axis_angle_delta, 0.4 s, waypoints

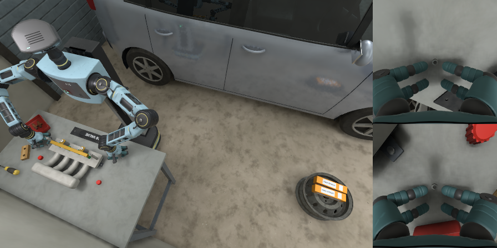R 396 -284 821, 0 0 -100, 79 -62 0, 20, tips 19 -18 110, 19 18 109, -19 18 109, -19 -18 109. L 308 264 821, 0 0 -100, 59 -81 0, 21, tips 19 19 109, 19 -19 109, -19 -18 109, -19 19 109. Base. Camera 501 870 1950, -42 -21 -88, -33 94 -6

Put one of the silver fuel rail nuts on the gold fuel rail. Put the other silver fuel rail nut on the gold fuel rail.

right position: -0.1 0.0 -0.8; rotation: 0.20 -0.36 0.91 0.4; gripper: 0.8; thumb: 0.0 0.7 -0.1; index: 0.0 -0.7 0.0; middle: 0.0 -0.6 0.0; ring: 0.0 0.6 0.0
left position: 0.0 0.0 -0.8; rotation: 0.11 -0.44 -0.89 0.4; gripper: 0.9; thumb: 0.0 -0.7 0.0; index: 0.0 0.7 0.0; middle: 0.0 0.7 0.0; ring: 0.0 -0.7 0.0
